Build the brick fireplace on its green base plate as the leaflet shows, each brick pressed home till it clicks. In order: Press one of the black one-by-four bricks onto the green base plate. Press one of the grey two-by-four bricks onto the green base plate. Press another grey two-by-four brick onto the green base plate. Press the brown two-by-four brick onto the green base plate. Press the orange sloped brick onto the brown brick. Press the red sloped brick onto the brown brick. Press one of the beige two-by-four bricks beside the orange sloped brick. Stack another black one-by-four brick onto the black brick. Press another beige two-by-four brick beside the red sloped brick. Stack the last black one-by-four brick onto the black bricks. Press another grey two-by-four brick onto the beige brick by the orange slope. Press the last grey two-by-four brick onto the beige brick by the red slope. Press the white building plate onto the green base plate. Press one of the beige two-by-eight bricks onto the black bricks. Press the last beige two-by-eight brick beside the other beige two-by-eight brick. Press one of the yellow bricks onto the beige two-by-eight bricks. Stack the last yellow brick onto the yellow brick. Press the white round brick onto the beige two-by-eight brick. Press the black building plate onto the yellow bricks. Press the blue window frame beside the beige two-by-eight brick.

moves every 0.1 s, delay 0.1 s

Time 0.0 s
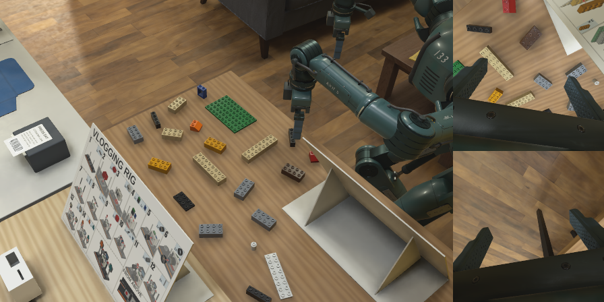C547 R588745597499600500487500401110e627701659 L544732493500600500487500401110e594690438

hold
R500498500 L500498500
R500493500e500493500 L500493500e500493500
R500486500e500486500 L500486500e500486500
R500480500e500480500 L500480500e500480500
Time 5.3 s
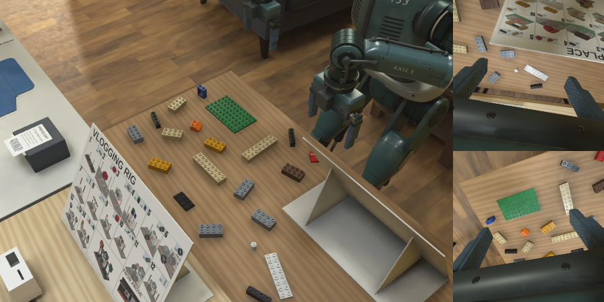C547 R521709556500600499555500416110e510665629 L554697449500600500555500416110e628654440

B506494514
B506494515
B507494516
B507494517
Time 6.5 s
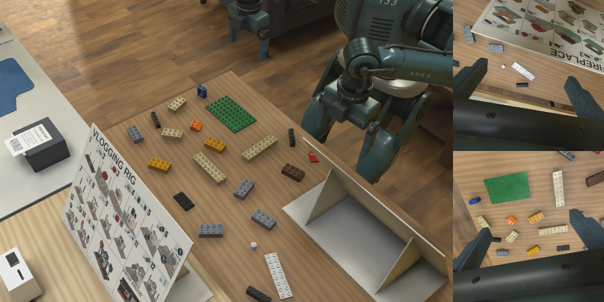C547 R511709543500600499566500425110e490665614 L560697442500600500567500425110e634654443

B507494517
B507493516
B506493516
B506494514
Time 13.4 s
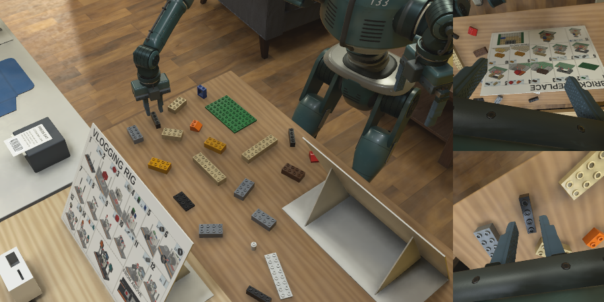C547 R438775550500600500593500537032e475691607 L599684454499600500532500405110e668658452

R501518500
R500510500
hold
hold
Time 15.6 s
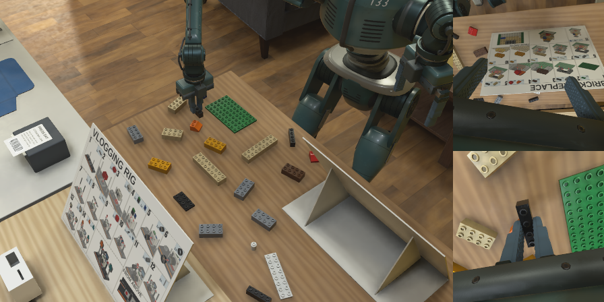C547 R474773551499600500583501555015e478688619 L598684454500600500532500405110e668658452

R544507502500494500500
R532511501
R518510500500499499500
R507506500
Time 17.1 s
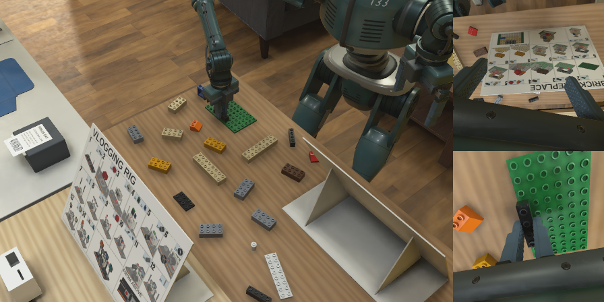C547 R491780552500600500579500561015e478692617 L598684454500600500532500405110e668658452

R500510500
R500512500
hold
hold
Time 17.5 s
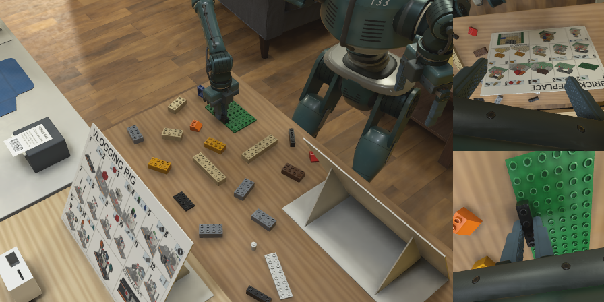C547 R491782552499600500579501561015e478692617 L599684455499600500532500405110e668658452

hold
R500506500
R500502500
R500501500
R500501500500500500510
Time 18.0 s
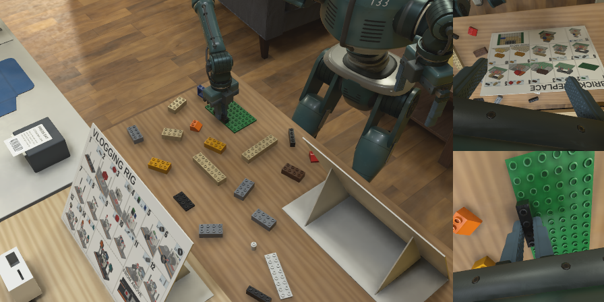C547 R491782552499600500579501561015e478692617 L599684454499600500532500405110e668658452

R500501500500500500507
hold
hold
hold
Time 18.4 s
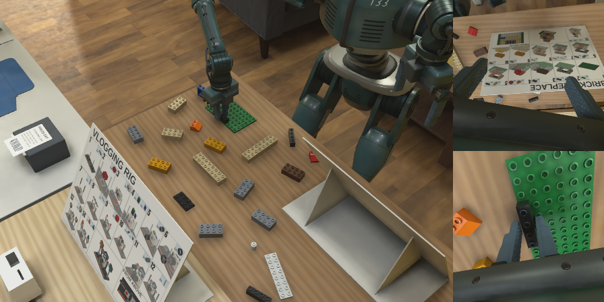C547 R491782552499600500579501561022e478693617 L598684454500600500532500405110e668658452

R501499500
R501496499
R500484498
R501473493500499500500e498487500
R504470476500498501500e494490484
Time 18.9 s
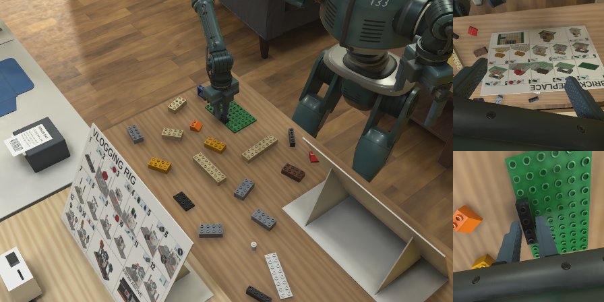C547 R492779552500600500579501561022e478692617 L598684454500600500532500405110e668658452

R509474459500496500540
R512482446500494500540
R513490439500493500536
R514494437500492500500
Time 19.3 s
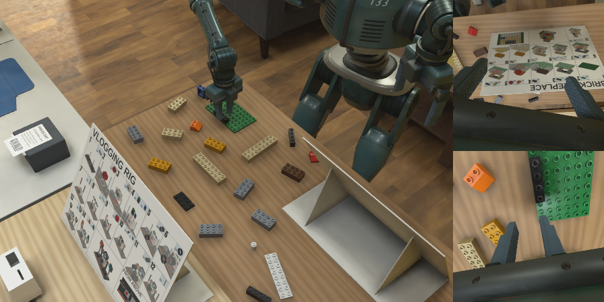C547 R495768537499600499576501565036e475690605 L598684454500600500532500405110e668658452

R514495437500491500500e506502436
R513495437500490501500
R513496437500490501500
R514497437500492500500
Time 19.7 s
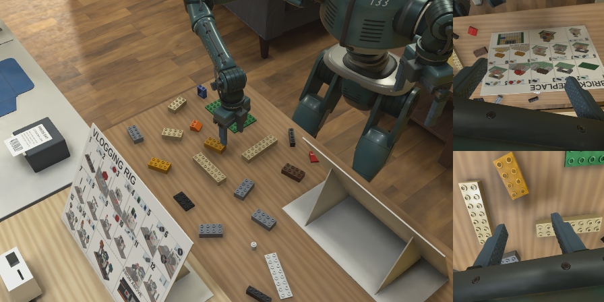C547 R500766510499600500566500575063e477691577 L598684454500600500532500405110e668658452

R514498439499493500500
R512503445499495500500
R510508453499496500500
R505510472
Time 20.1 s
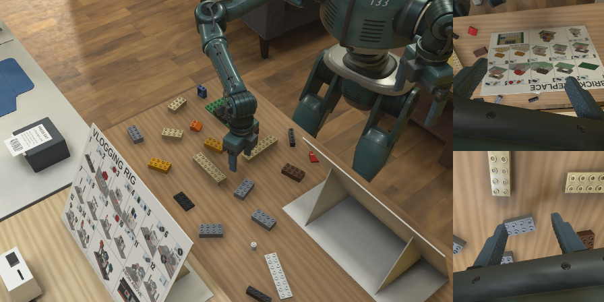C547 R506765484500600500558500581063e487694554 L599684454500600500532500405110e668658452

R501508489
R498505499499500501500
hold
R500501500
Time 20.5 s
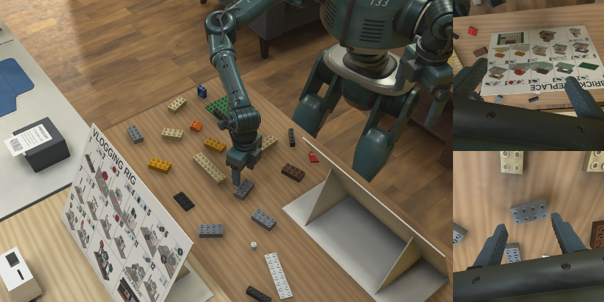C547 R507768477500600500557500582063e493696548 L598684454500600500532500405110e668658452

hold
R500502500
R501510500e502501498
R503519499
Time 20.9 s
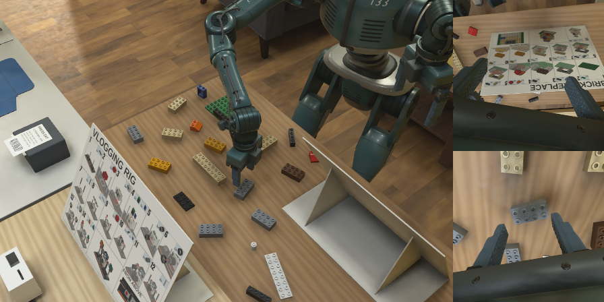C547 R507769477499600500557500582063e493696548 L598684454500600500532500405110e668658452

R503525498
R502526499
R500518500
R500509500
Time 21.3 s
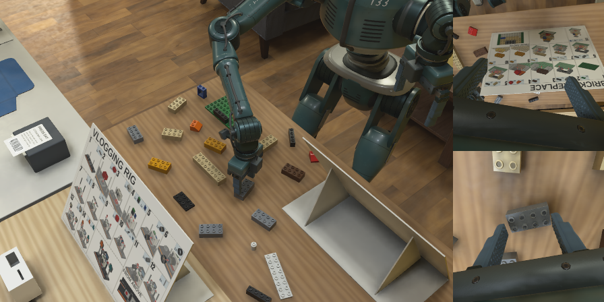C547 R508778476499600500557500582063e496700546 L599684454500600500532500405110e668658452

R500504500
hold
hold
R500502500500500500484
hold
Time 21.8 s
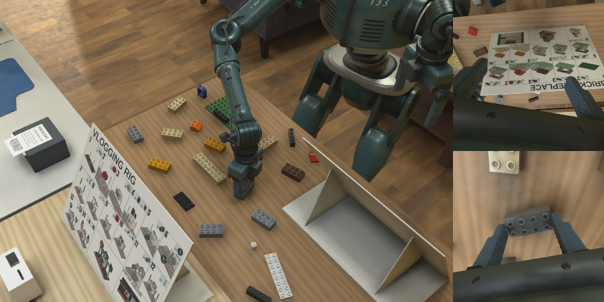C547 R508781476499600500557500582063e496702546 L598684454499600500532500405110e668658452

hold
hold
hold
hold
R500492505
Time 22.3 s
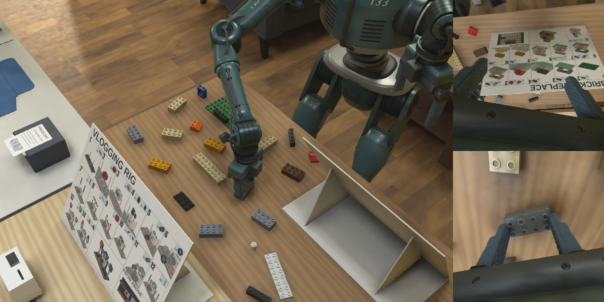C547 R508780476500600500557500583057e496702546 L599684454500600500532500405110e668658452

R499482513500501500500
R497478529500503500500
R497482545500505500500
R496489555500506499500e470488543
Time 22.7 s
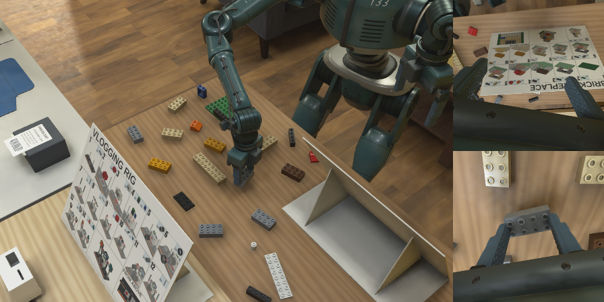C547 R507774485499600499559501581057e490698551 L599684454499600500532500405110e668658452

R496492558501507499500
R496494559501509499500
R496495559501510499500
R495495559501510500500
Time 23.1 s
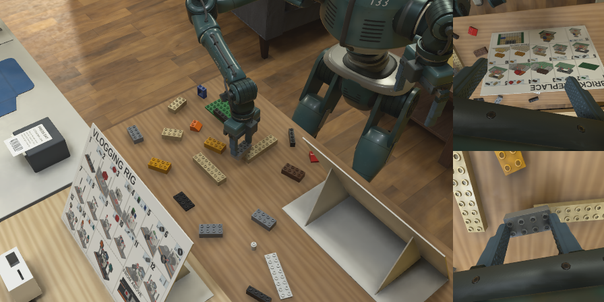C547 R506770509499600499568501574057e479694572 L598684454499600500532500405110e668658452

R496495559501510500500
R496496559501508499500
R496499557501507499500
R497505548501505500500
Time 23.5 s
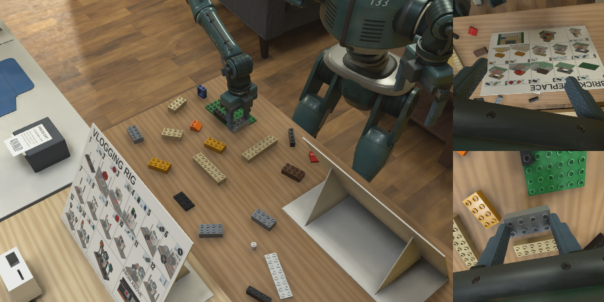C547 R504768534499600499576501564057e475692595 L598684454499600500532500405110e668658452

R498510535
R498510519500501500500
R499506507
hold
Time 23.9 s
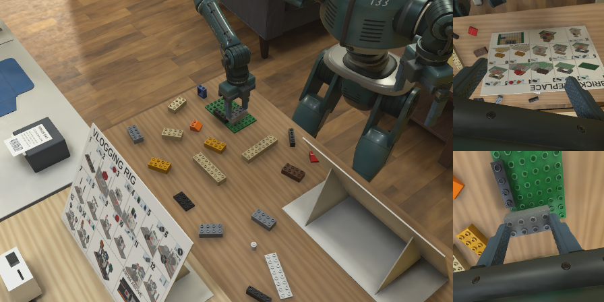C547 R504771546499600499579501561057e476691610 L598684454499600500532500405110e668658452

hold
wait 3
R499505500501500500500e499499496
R499509501e499499494
R499511501501500501500e499502497
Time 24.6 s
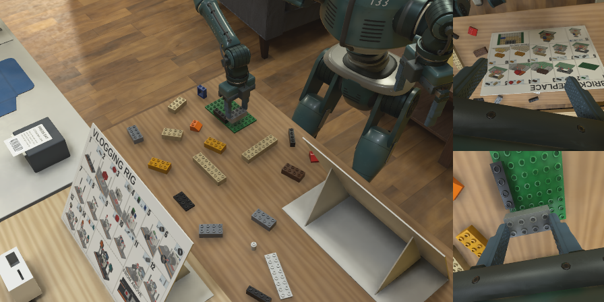C547 R504772546499600500579501561057e476691610 L599684454500600500532500405110e668658452

R499510501
R500508501
R500508501
R500508501
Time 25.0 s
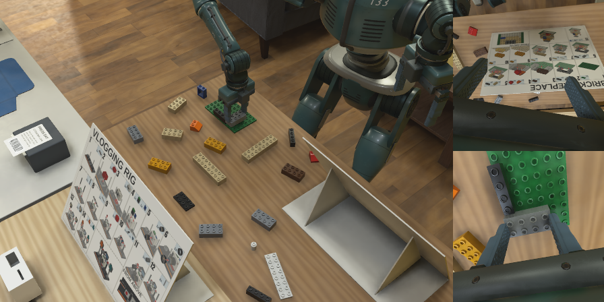C547 R503776547498600501579501561057e476692608 L598684454500600500532500405110e668658452

R500510500
R500514500
R500519500
R500518500
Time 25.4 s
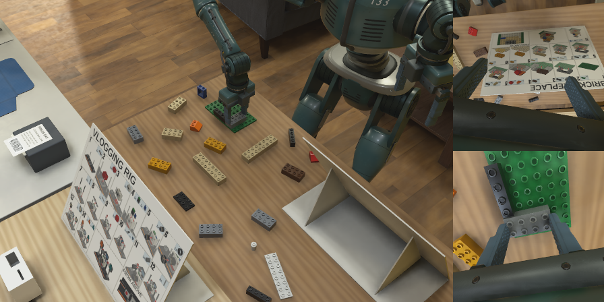C547 R503779547498600501579501561057e476694608 L599684455499600500532500405110e668658452

hold
hold
hold
R500509500
R500502500
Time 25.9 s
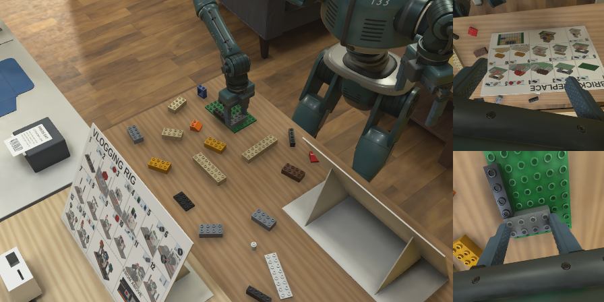C547 R503779547498600501579501561057e476694608 L599684455499600500532500405110e668658452

R500500500
R500500500500500500510
R500500500500500500505
R500500500
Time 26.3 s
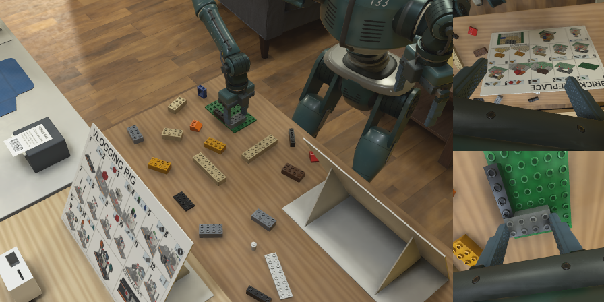C547 R503779547498600501579501561063e476694608 L599684454499600500532500405110e668658452

hold
R499498500
R494491499500501500500
R485484497500504500500
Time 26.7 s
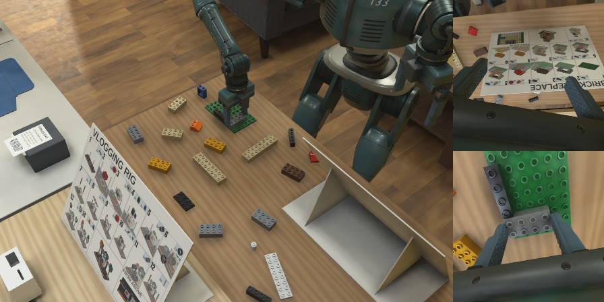C547 R503778547498600501579501561062e476694608 L598684454500600500532500405110e668658452

R469484494500511500500
R454487492500520500500
R446490491500528500500
R444492490499533500500e499493499
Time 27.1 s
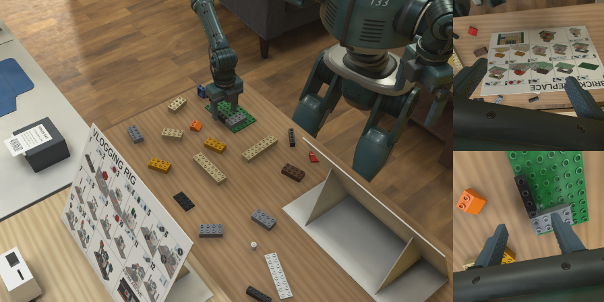C547 R491772545499600501588501548062e476690612 L599684454499600500532500405110e668658452

R445493490499537500500
R447493490500541501500
R449494491500543501500
R449494491499543501500
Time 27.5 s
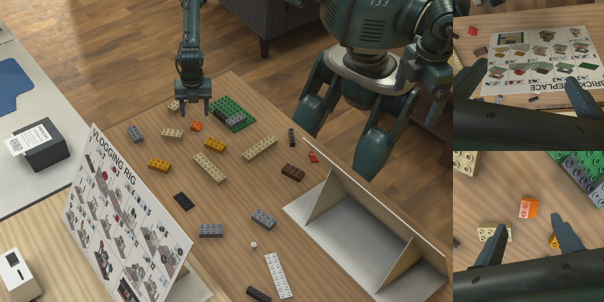C547 R468769541500600501600500496062e475688610 L598684454500600500532500405110e668658452

R447493491499542501500
R445493491500540501500e497500474
R444494490500535501500e498500469
R444495490500530501500e500503463
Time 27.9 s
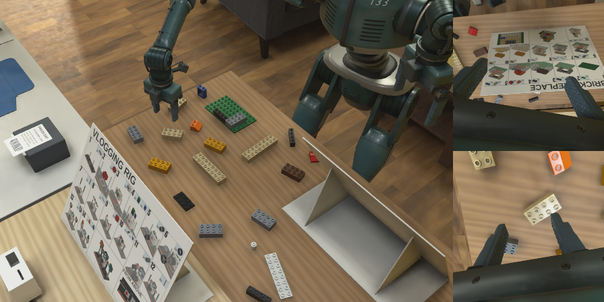C547 R446766538500600501579500438062e475689602 L598684454500600500532500405110e668658452

R450500491500523501500
R459505493500517501500
R475508496500509501500
R490507498
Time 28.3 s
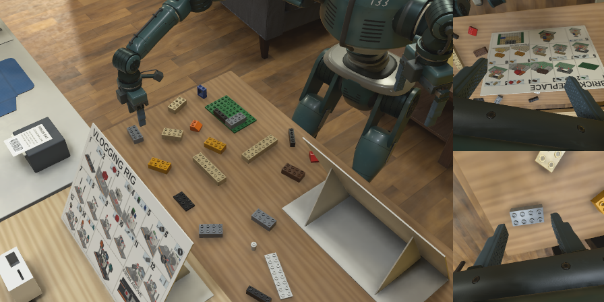C547 R425766534501600500551500414062e475692585 L598684454500600500532500405110e668658452

R498505500
hold
hold
hold
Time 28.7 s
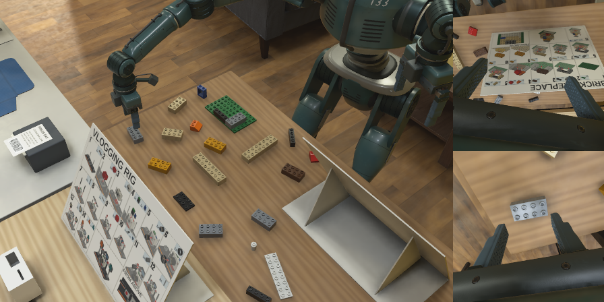C547 R422768534500600500549500413062e476693581 L598684454500600500532500405110e668658452

R500510500
R500521499500501500500
R501529499500502500500
R501528499500502500500
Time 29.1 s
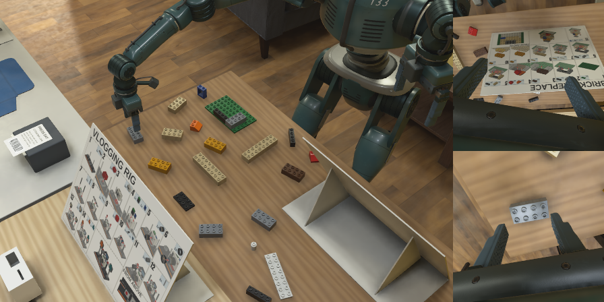C547 R422772534500600500549500413062e477696580 L599684454500600500532500405110e668658452

R500520500
R500510500
hold
R500502500
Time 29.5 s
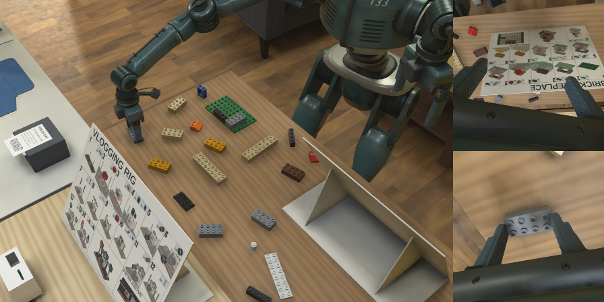C547 R422780534500600500547500412062e480701575 L599684454500600500532500405110e668658452

R500502500500500500485
hold
hold
hold
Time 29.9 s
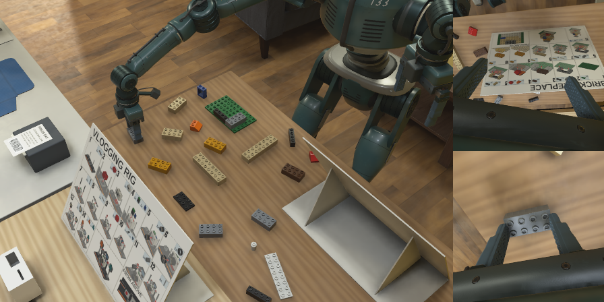C547 R422780534500600500547500412057e480701575 L599684454499600500532500405110e668658452

hold
hold
R506491503501497500500
R513481507501493500500
R523479513500487500500e486477548
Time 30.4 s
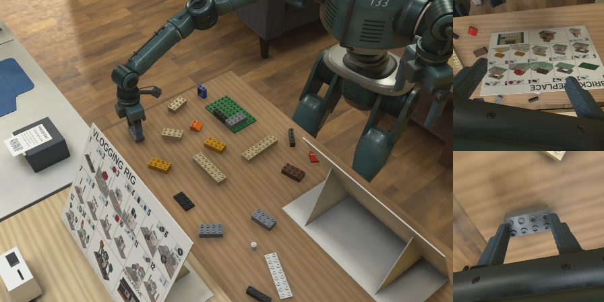C547 R424778534500600501550501413057e479700578 L598684454500600500532500405110e668658452

R532485517500481499500
R538490519500477499500
R544492522500468499500
R550494526500458499500
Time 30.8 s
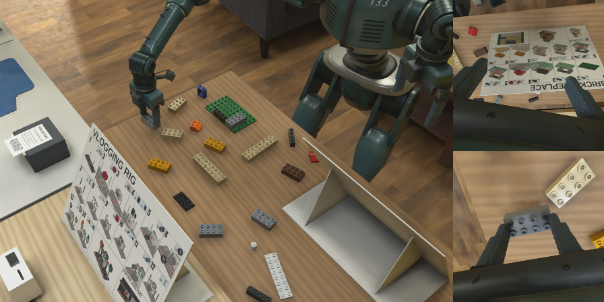C547 R438772541499600500573501432057e475692598 L598684454500600500532500405110e668658452

R550495526500453499500
R548495525501451499500
R549495525501451499500e508490533
R551495526501452499500
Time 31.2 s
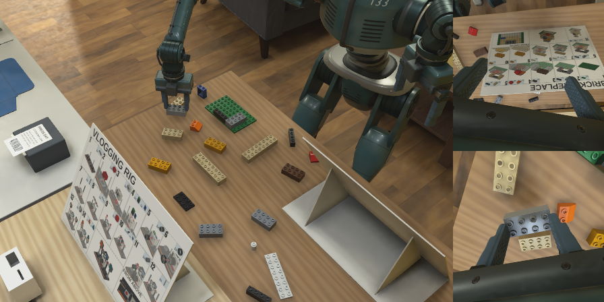C547 R458769551499600500600501493057e477688616 L598684454500600500532500405110e668658452

R553496527500455499500
R554498528500461499500
R548504524500471499500
R537510518501481499500
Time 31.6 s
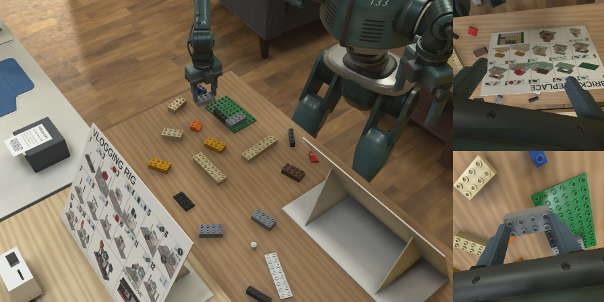C547 R481768562499600499586501552057e482685630 L598684454500600500532500405110e668658452

R521510510501491499500
R507506504
R500502501500500500500
hold
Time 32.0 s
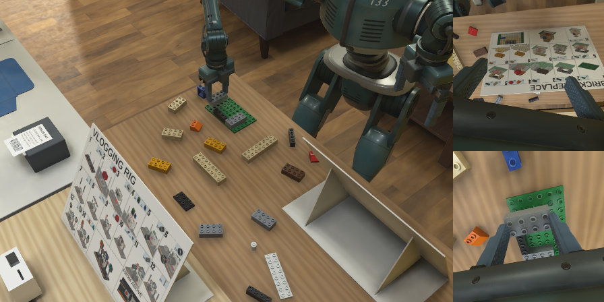C547 R488771566499600500579500562057e484686633 L598684454500600500532500405110e668658452

R500500500
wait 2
R500505499
R501510499
R501512500
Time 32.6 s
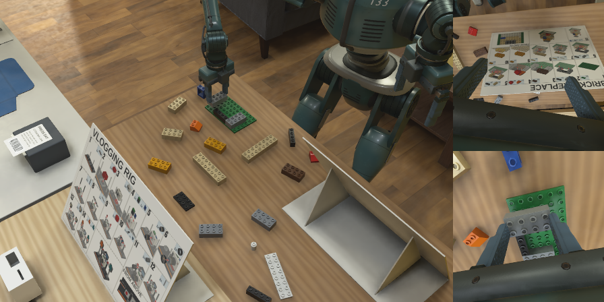C547 R488773566499600500579500562057e483686633 L599684454500600500532500405110e668658452

R501510499
R501508499
R500507500
R500508500
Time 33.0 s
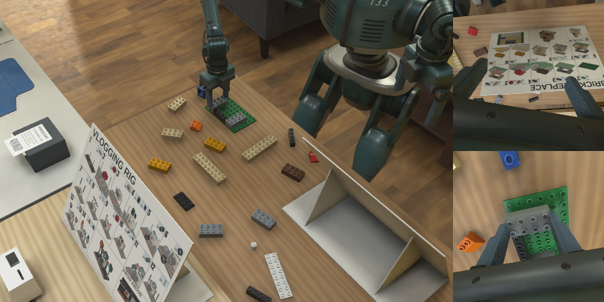C547 R489777566499600500579500562057e483687631 L598684454500600500532500405110e668658452

R500510500
R500514500
R500520500
R500518500
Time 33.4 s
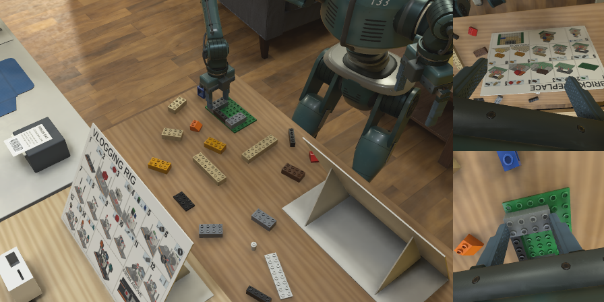C547 R488779566499600501579501562057e482688630 L599684455499600500532500405110e668658452

hold
hold
hold
R500509500 L497499499
R500502500
